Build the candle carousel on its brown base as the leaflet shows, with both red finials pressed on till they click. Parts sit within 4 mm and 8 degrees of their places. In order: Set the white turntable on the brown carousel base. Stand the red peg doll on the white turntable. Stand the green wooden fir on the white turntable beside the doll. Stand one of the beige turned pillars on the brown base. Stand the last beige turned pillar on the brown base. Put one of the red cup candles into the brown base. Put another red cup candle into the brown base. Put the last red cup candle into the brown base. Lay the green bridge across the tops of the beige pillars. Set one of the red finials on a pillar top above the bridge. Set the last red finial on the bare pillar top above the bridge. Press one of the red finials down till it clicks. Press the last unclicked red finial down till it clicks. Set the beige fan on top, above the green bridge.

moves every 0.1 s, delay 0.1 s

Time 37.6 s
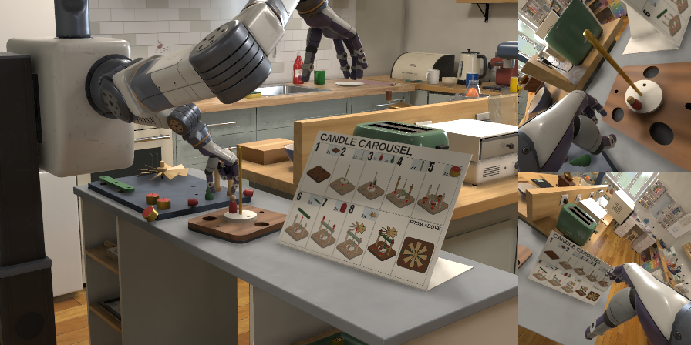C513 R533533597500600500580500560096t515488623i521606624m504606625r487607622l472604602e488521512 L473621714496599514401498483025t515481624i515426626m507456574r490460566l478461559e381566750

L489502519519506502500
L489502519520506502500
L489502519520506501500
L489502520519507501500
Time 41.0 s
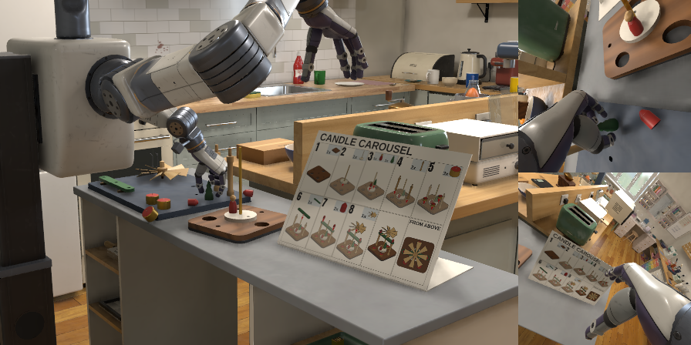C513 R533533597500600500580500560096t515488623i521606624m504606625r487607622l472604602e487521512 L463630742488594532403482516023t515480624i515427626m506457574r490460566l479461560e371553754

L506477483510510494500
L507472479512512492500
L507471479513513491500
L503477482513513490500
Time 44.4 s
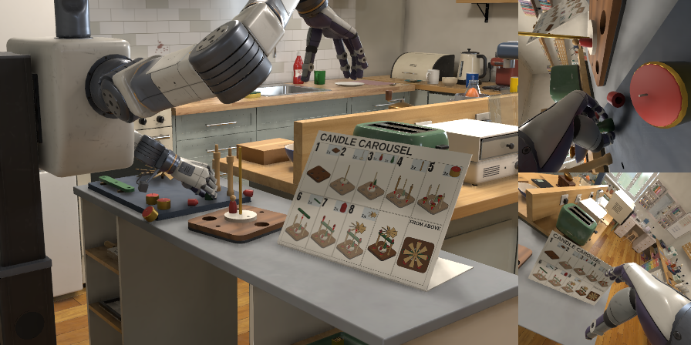C513 R533533597500600500580500560096t515488623i521606624m504606625r487607622l472604602e487521512 L461634742540568561416500554013t515474624i515435626m506457574r490460566l479461560e353561750

Lt500497499i500505498
Lt501492498i502510497m500500498r500500498l500500498
Lt501488497i502514496m500500497r500500497l501500497
Lt501488497m500500497
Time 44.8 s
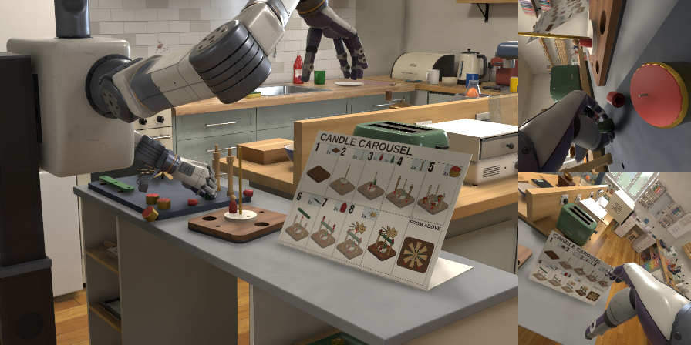C513 R533533597500600500580500560096t515488623i521606624m504606625r487607622l472604602e487521512 L461634742540568561416500554012t515473624i515436625m506456573r490460565l479461558e353561750

Lt501488497m500500497r500500497l501499497
Lm500500497r500500497
Lm500500497l500500498
Lm500500497r500500497l500500498
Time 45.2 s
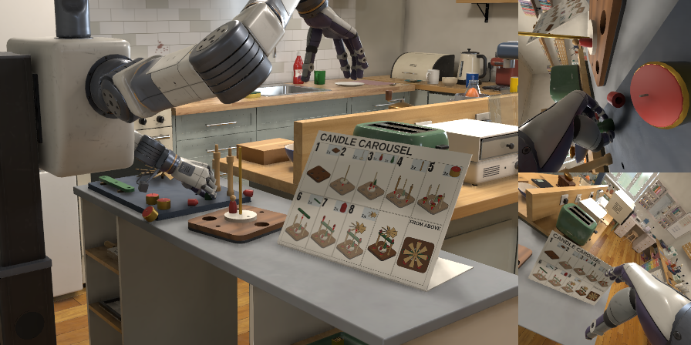C513 R533533597500600500580500560096t515488623i521606624m504606625r487607622l472604602e487521512 L461634742540568561416500554011t515473624i515437625m507456569r490460561l479460555e353561750

hold
L499496500m500500497r500499497l500499498
L499490499
L500483493m500500497l500499498
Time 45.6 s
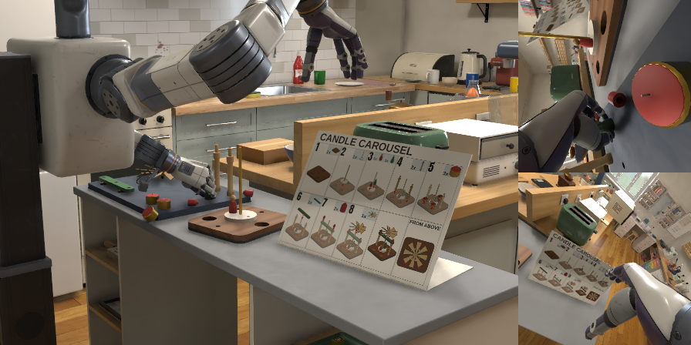C513 R533533597500600500580500560096t515488623i521606624m504606625r487607622l472604602e487521512 L461632742540568561416500554011t515473624i515437625m507456565r490459558l479459553e353560750

L502479485500498501500m500499498r500499499
L504478470500496501500
L506480455501495500500
L507481446501494500500m500499499r499499499l500499499
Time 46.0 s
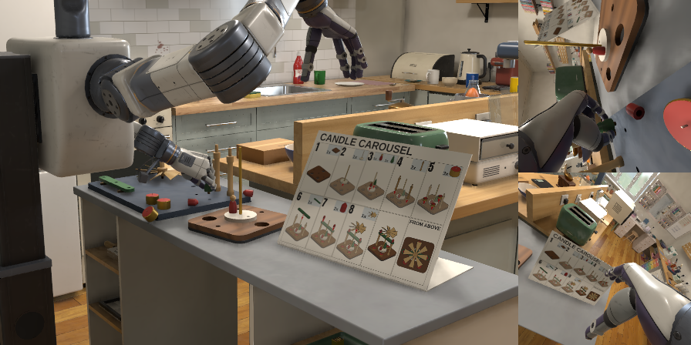C513 R532533597500600500580500560096t515488623i521606624m504606625r487607622l472604602e487521512 L462624731537568563414500551012t515473624i515437625m507455563r490459557l478459551e357560751

L507481444500494500500e539519499
L507481444500494501500e549521496
L507481444500494501500e556524491
L508481444501493501500e562527486
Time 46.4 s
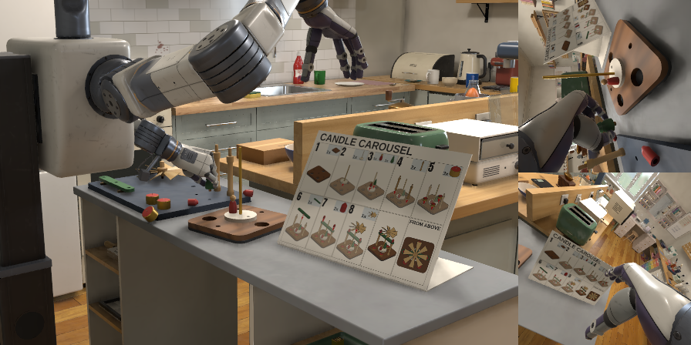C513 R533533597500600500580500560096t515488623i521606624m504606625r487607622l472604602e487521512 L465617709531568566410499544012t515473624i515437625m507454563r490458556l478458551e374569750

L508482445501493500500e566528478
L508482445501493500500e568527471
L508483447501493501500e567526464
L512488455500493501500e559520462
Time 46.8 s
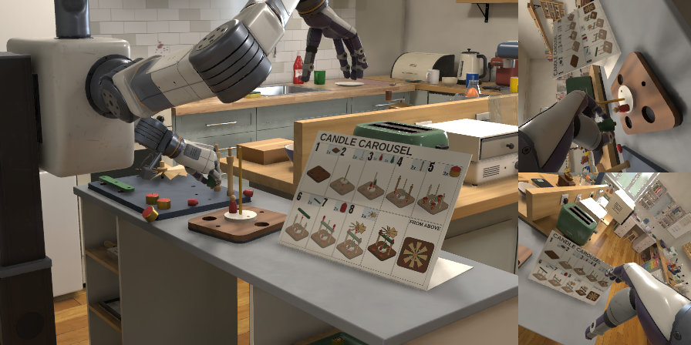C513 R533533597500600500580500560096t515488623i521606624m504606625r487607622l472604602e487521512 L468610690526568569407499536012t515473624i515437625m507454563r490458556l478458551e394577743

L517496466500494501500
L525505482501494501500
L531514496501494500500
L538523509500493500500
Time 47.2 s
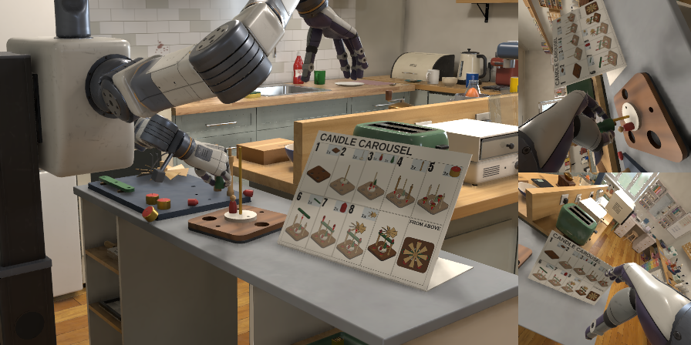C513 R533533597500600500580500560096t515488623i521606624m504606625r487607622l472604602e487521512 L477610679518568571404497527012t515473624i515437625m507454563r490458556l478458551e415584727

L540528517500494500500
L534530518500495500500e503502496
L525529514500497500500
L514522508
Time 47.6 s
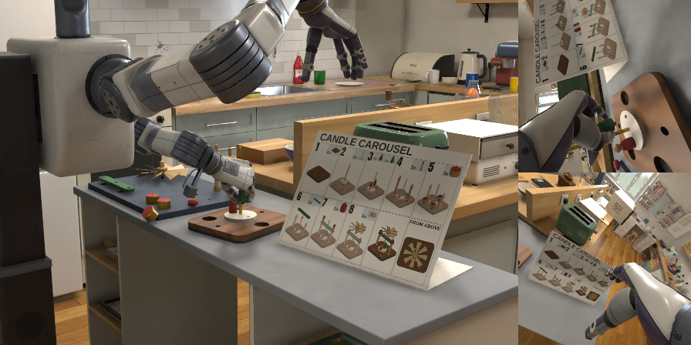C513 R533533597500600500580500560096t515488623i521606624m504606625r487607622l472604602e487521512 L490622685512568573402497519012t515473624i515437625m507454563r490458556l478458551e417586725

L505515503
L500508501
hold
hold
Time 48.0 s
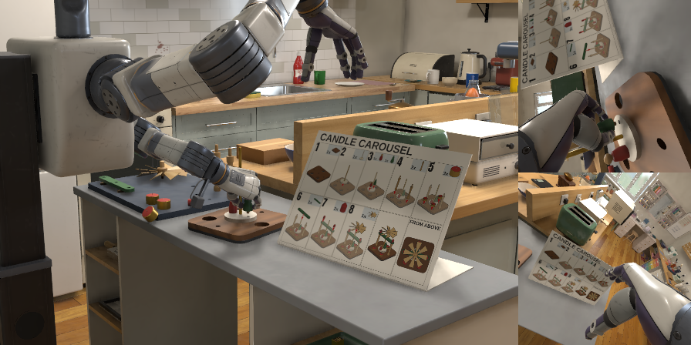C513 R533533597500600500580500560096t515488623i521606624m504606625r487607622l472604602e488521512 L491626685512568573402497519012t515473624i515437625m507454563r490458556l478458551e416587724

hold
L501501500
L501503499
L500505499501500501500
L500507499
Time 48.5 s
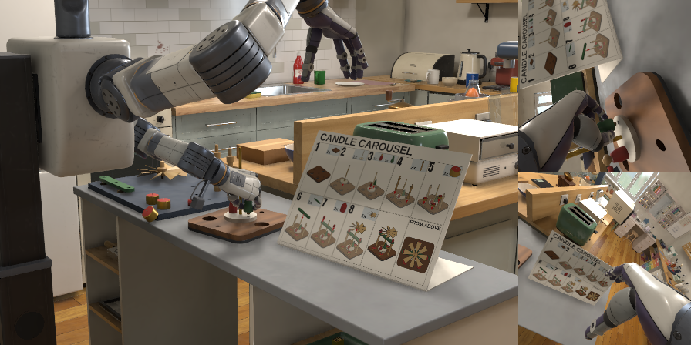C513 R533533597500600500580500560096t515488623i521606624m504606625r487607622l472604602e488521512 L492627685512568573402497519012t515473624i515437625m507454563r490458556l478458551e416587724

L500507499
L500507500
L500505500
L500504500
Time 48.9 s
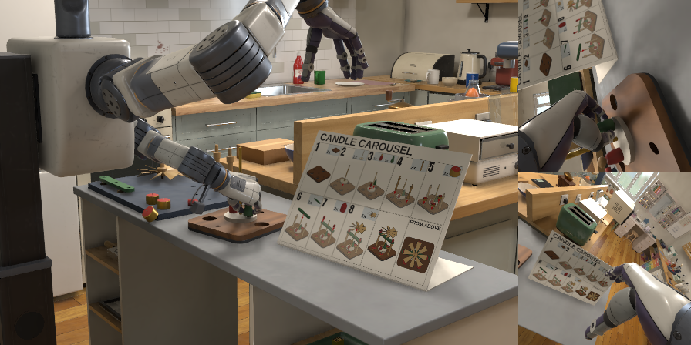C513 R533533597500600500580500560096t515488623i521606624m504606625r487607622l472604602e488521512 L492629685512567573402496519012t515473624i515437625m507454563r490458556l478458551e416588723

hold
hold
hold
Lt500494499i501506499
Lt500499500i500501500
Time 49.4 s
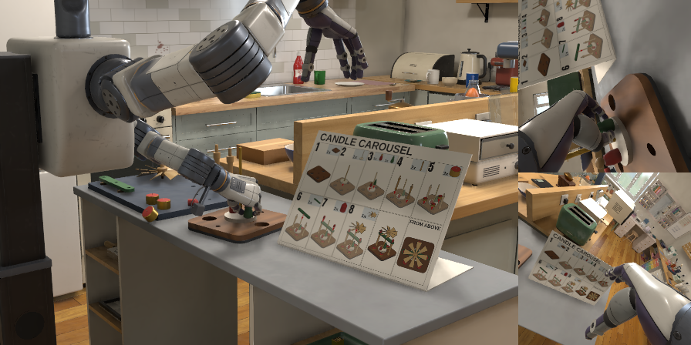C513 R533533597500600500580500560096t515488623i521606624m504606625r487607622l472604602e488521512 L492630685512567573402496519012t515473624i515437625m507454563r490458556l478458551e416589723

Lt500502500i500498500
Lt500504500i500496500
Lt500507500i500491500m500500502r500501502l500501501
Lm500502506r501503503l501503503
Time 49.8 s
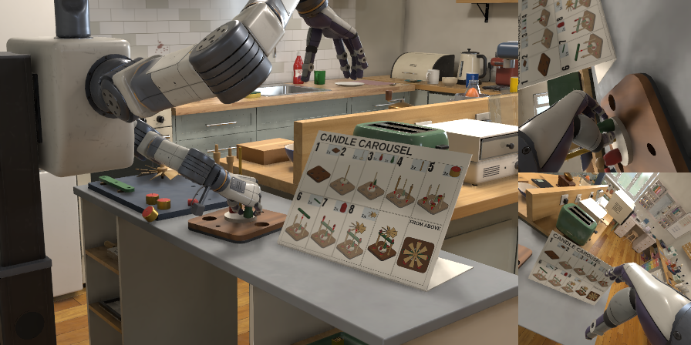C513 R533533597500600500580500560096t515488623i521606624m504606625r487607622l472604602e488521512 L492630685512567573402496519017t515476624i515434626m507454563r490458556l478458551e416589723

Lt501502500i500495500m500502507r500501506l500502504
Lm500501508r500501504l501501506
Lt500499500r500500503
Lm499500504r500500502l501500504
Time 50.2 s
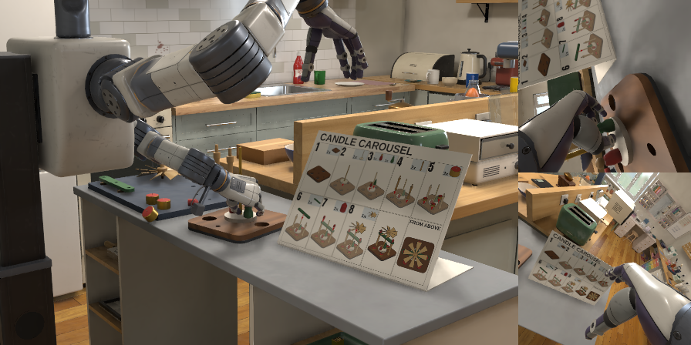C513 R533533597500600500580500560096t515488623i521606624m504606625r487607622l472604602e488521512 L492630685512567573402496519023t515480624i515427626m507457570r490460561l478460555e416589723

Lr500500502l500500502
Lr500500502
Lr500500502l500501501
Lr500500502
L500496499
L500492497
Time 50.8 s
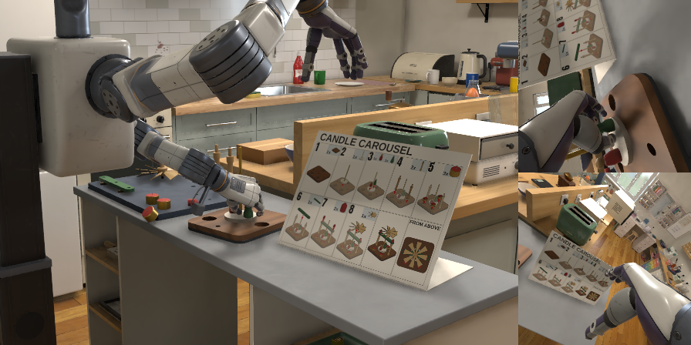C513 R533533597500600500580500560096t515488623i521606624m504606625r487607622l472604602e488521512 L492630685512567573402496519023t515479624i515427626m506457574r490460565l478461559e416589723

L499484493
L498478490
L498471487e513492497
L498470487e515490496
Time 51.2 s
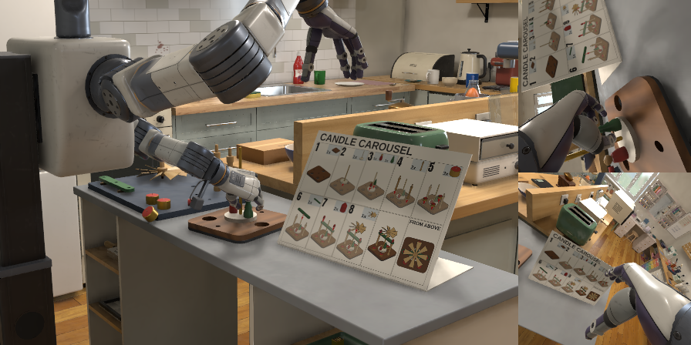C513 R533533597500600500580500560096t515488623i521606624m504606625r487607622l472604602e488521512 L491623682512567573402496519023t515479624i515427626m506457574r490460566l478461560e419587722

L499479491
L499492496
hold
hold
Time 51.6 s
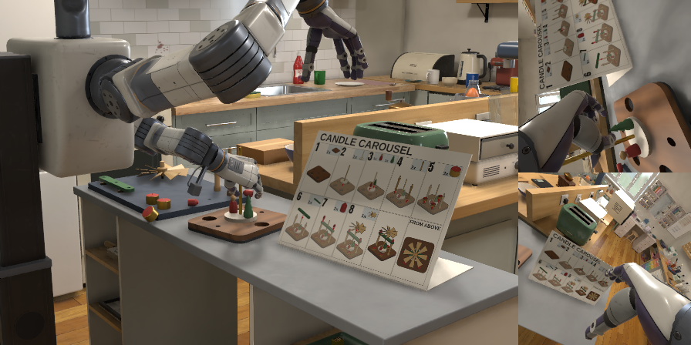C513 R533533597500600500580500560096t515488623i521606624m504606625r487607622l472604602e487521512 L491616679512567573402496519023t515479624i515427626m506457574r490460566l478461560e421585721

hold
Lt500504501i500495501m500500505
Lt500513502i502485502m499496522
Lt500524500i505476500m499475542
Lt501525498i507475497m499452543
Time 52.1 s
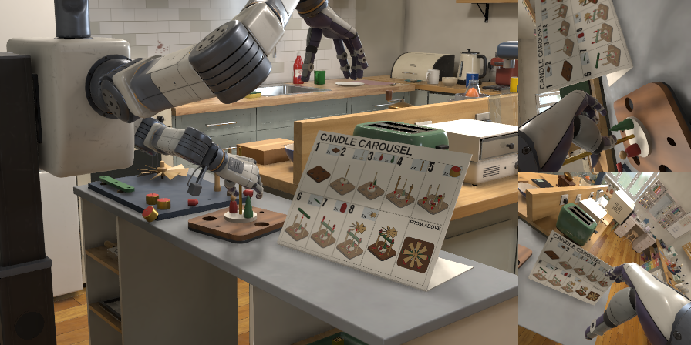C513 R533533597500600500580500560096t515488623i521606624m504606625r487607622l472604602e487521512 L491616679512567573402496519037t515488626i516416627m505456589r490460566l478461560e421585721

Lt500520497m501443527
Li504491498m501465509
Lt500505499m501481501
hold
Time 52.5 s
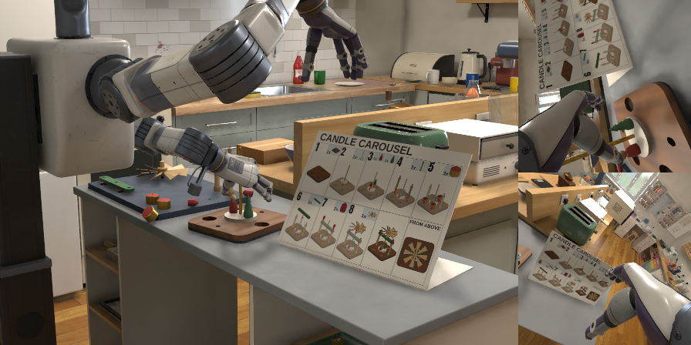C513 R533533597500600500580500560096t515488623i521606624m504606625r487607622l472604602e487521512 L491616679512567573402496519096t515512623i523394624m506399626r490460566l478461560e421585721

hold
L500493500499500500500t500495501i500508501m500506499
L500483501497501500500t500489501i500512501m500511499
L500468501495502501500t500486501i500514501m500511500
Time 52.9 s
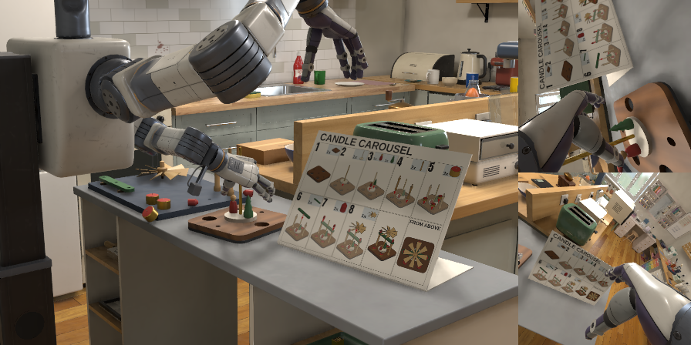C513 R533533597500600500580500560096t515488623i521606624m504606625r487607622l472604602e487521512 L491616679512568573402496519096t515511623i524396625m506396626r490460566l478461560e422585721

L500456501493504502500t500487500i500512500m500513500
L500447501491504502500t500488500i500512500m500512500e506479511
L499444502490504502500t500487500i500511500m500512500e506477511
L499446504490504502500t500487500i500512500m500512500
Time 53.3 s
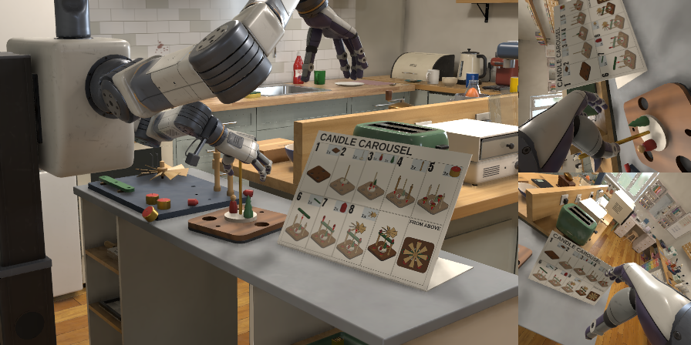C513 R533533597500600500580500560096t515488623i521606624m504606625r487607622l472604602e487521512 L491597679514575564403497525063t515493624i524416625m506414625r490460566l478461560e423577726

L498450507491504502500t500494500i500502500m501508500
L496459515491504503500t500497500i500502500m500502500
L494469523491504503500t500498500i500504500m500504500
L492482532490504503500t500497500
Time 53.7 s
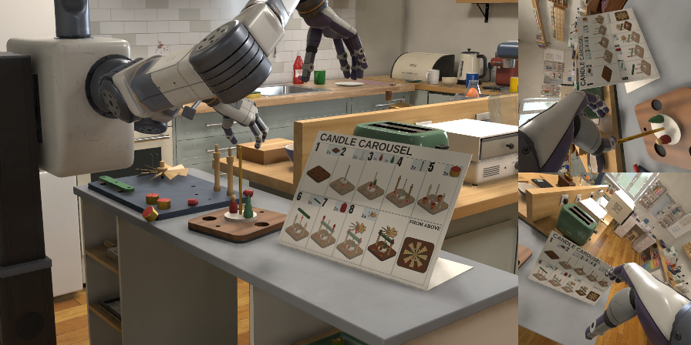C513 R533533597500600500580500560096t515488623i521606624m504606625r487607622l472604602e487521512 L490579683514583553405497531047t515484624i524422626m506423625r490460566l478461560e422571731

L490492540490504503500t500499500i500501500m500501500
L488503548491504503500t500494499i500503499m500503499r500500499l501499499
L486510552491504503500t500498500i500501500m500501500r500499500l501500500
L486513554491504503500t500497500i500503500m500502500
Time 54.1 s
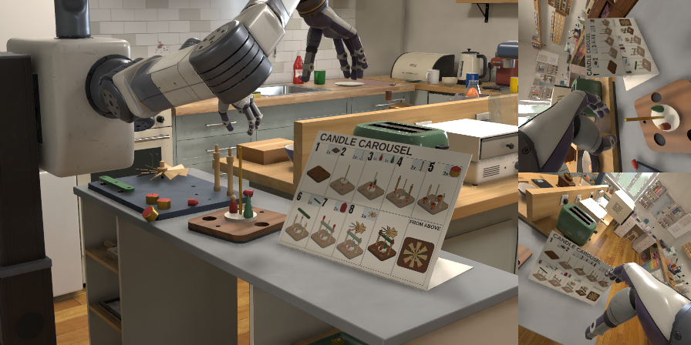C513 R533533597500600500580500560096t515488623i521606624m504606625r487607622l472604602e488521512 L485577698514590541407497537038t515479624i524427625m506427625r490460565l479461559e404573741

L486513555490504503500t500501500i500499500m500500501r500500501
L486513555491504503500t500501500
L486513555491504504500i500499500
L486513556491504504500
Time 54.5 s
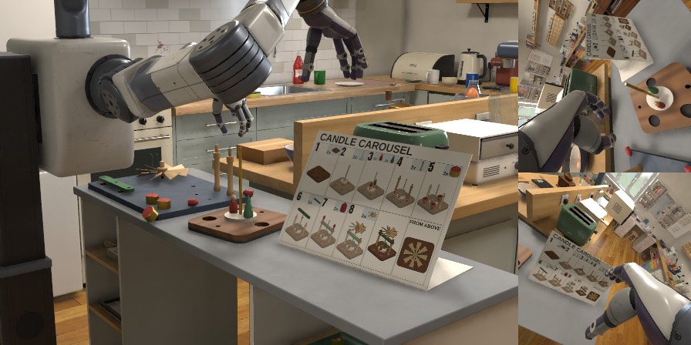C513 R533533597500600500580500560096t515488623i521606624m504606625r487607622l472604602e488521512 L480582720512595528409498542038t515479624i524427625m506427626r490460566l479461560e385574746

L486513555491504504500
L486513555491504504500
L486514555491505504500
L486514555491505504500
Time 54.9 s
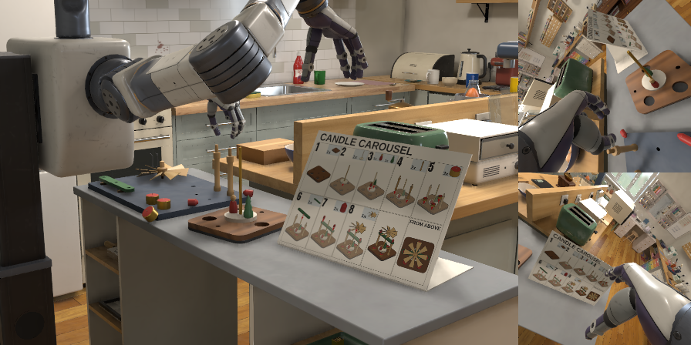C513 R533533597500600500580500560096t515488623i521606624m504606625r487607622l472604602e488521512 L474588741507599515412499548038t515480624i524427625m506427626r490460566l479461560e376572748

L486514555492504504500
L487513553492504505500
L488514549493504504500
L492516532495503503500
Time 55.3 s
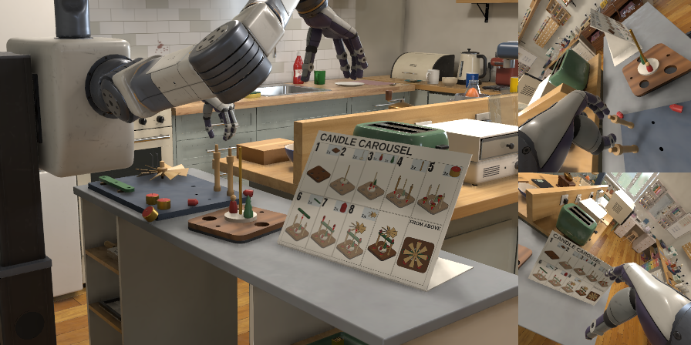C513 R533533597500600500580500560096t515488623i521606624m504606625r487607622l472604602e487521512 L468593762502600503415500553038t515480624i524427625m506427626r490460566l479461560e377570749

L496516516
L499511504
hold
hold
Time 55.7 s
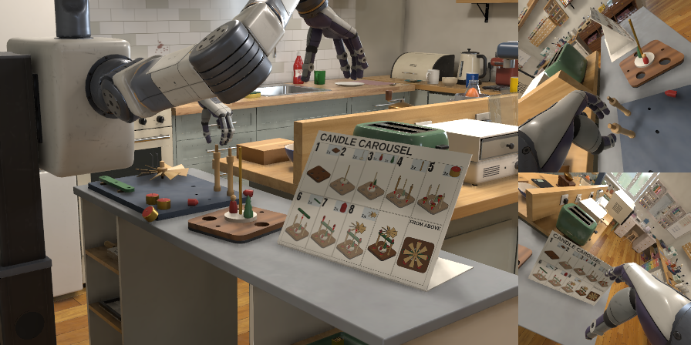C513 R533533597500600500580500560096t515488623i521606624m504606625r487607622l472604602e487521512 L466598768500600499416501555038t515480624i524427625m506427626r490460566l479461560e379571749

hold
hold
L500503501
L500507501
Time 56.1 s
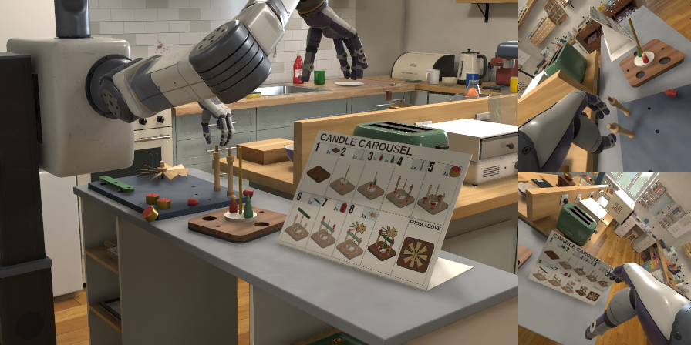C513 R533533597500600500580500560096t515488623i521606624m504606625r487607622l472604602e487521512 L466599768500600500416500554038t515480624i524427625m506427626r490460566l479461560e379571749

L500512500
L501515500
L501516500
L500515500
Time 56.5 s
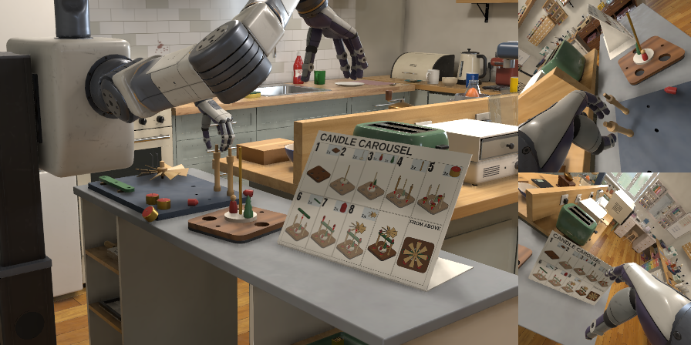C513 R533533597500600500580500560096t515488623i521606624m504606625r487607622l472604602e487521512 L467604769500600500416500554038t515480624i524427625m506427626r490460566l479461560e378573748

L500511500
L500507500
hold
hold
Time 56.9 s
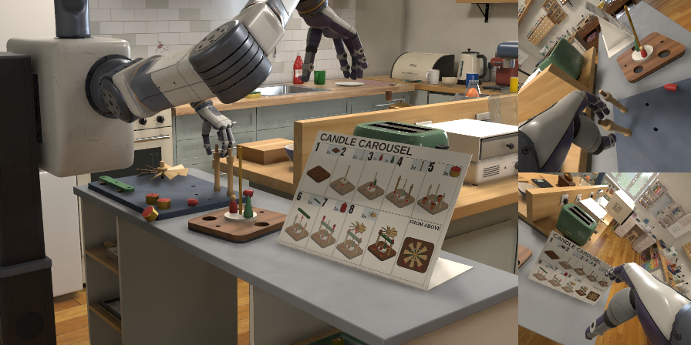C513 R533533597500600500580500560096t515488623i521606624m504606625r487607622l472604602e487521512 L467607769500600500416500555038t515480624i524427625m506427626r490460566l479461560e378574747

hold
Lt500495500i500505500m500506500
hold
Li500505500m500506499
Lt500496500i500505500m500506499
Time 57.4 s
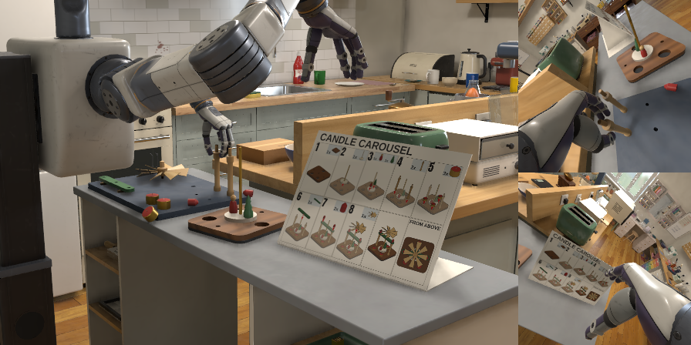C513 R533533597500600500580500560096t515488623i521606624m504606625r487607622l472604602e487521512 L467607769500600500416500554028t515475624i524432625m506433625r490460566l479461560e378574747

Li500505500m500505500
Lt500497500i500505500m500504500
Lt500496500i500505500m500504500
Lt500496500i500505500m500505500
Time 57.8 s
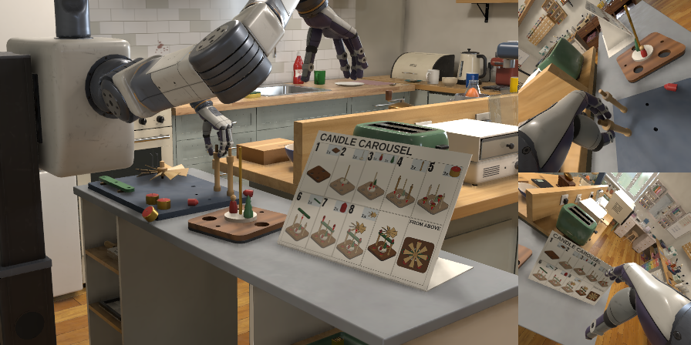C513 R533533597500600500580500560096t515488623i521606624m504606625r487607622l472604602e487521512 L467607769500600500416500554019t515472624i524438625m506438625r490460566l479461560e378574747

Lt500496500i500505500m500505500
Lt500499500i500502500m500501500
Lt500493498i499502499m500502498r500500499
L500501500t501486496i499504498m500505497r500500497l500500498
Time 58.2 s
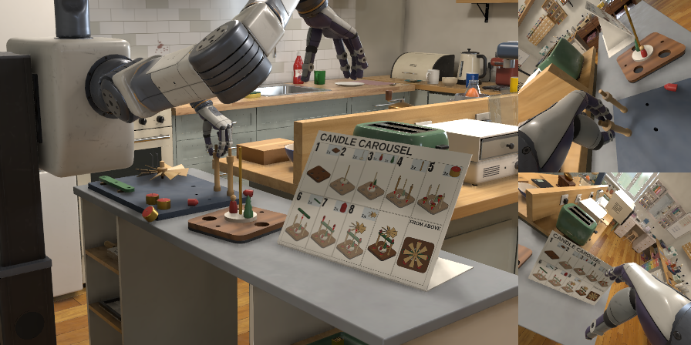C513 R533533597500600500580500560096t515488623i521606624m504606625r487607622l472604602e487521512 L467607769500600500416500554017t515472625i524440626m506440626r490460566l479461560e378574747

Lt501483494i499507497m500507496
Lt501484495r500500497l501500497
Li498508498m500508497r500500497
Lr500500497l501499497
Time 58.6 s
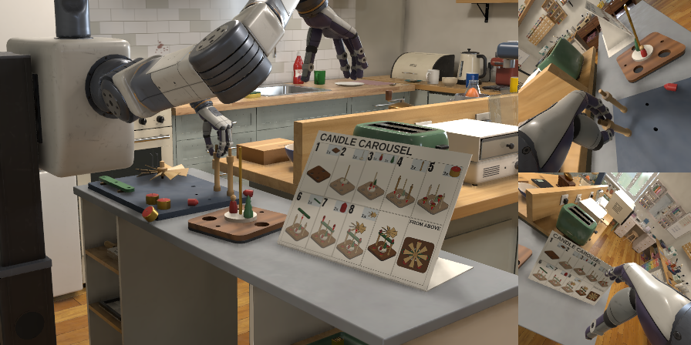C513 R533533597500600500580500560096t515488623i521606624m504606625r487607622l472604602e487521512 L467607769500600500416500554015t515469624i524440625m506440625r490460562l480461557e378574747

Lr500500497
hold
L500498500i499508497r500499497l500500498
L500495500
L500489500
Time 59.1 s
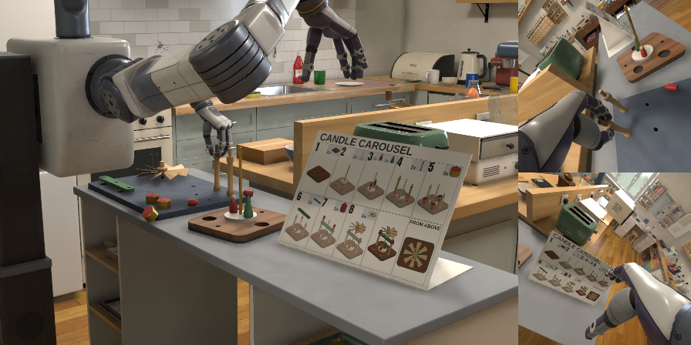C513 R533533597500600500580500560096t515488623i521606624m504606625r487607622l472604602e487521512 L467607768500600500416500554015t515470624i524441626m507440625r491460559l479460553e378574747

L499483499r499499498l500499498
L499479494
L499479486
L497482475
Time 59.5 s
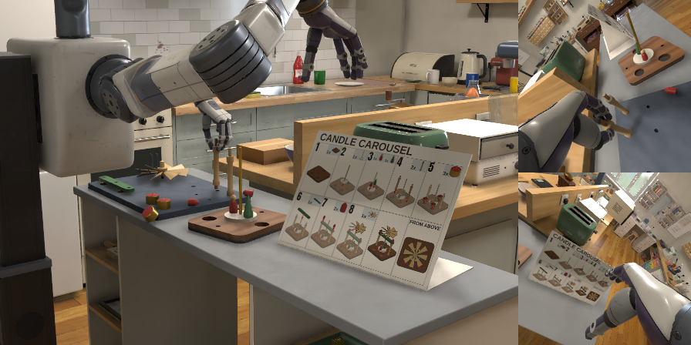C513 R533533597500600500580500560096t515488623i521606624m504606625r487607622l472604602e487521512 L466600767500600500416500554015t515469624i524441625m507440625r490459557l479459551e378572748

L495485462t502485496r500498499l500499499e483500501
L494488451500499500500e480502500
L494490446e482503499
L493491444
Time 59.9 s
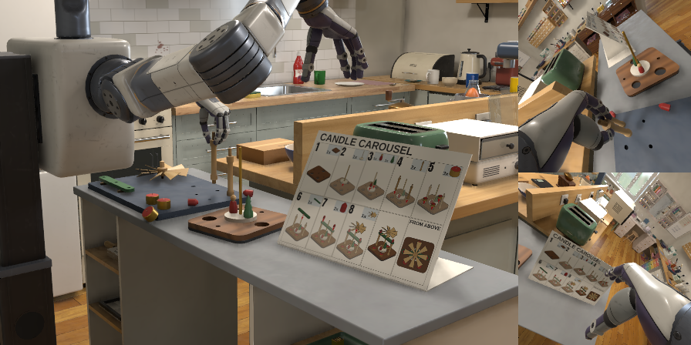C513 R533533597500600500580500560096t515488623i521606624m504606625r487607622l472604602e487521512 L465595751500600501416500554015t516470624i524441625m507440625r490457556l478458551e371572748

L493492444
L493492443
L494492444498499500500
L494491444
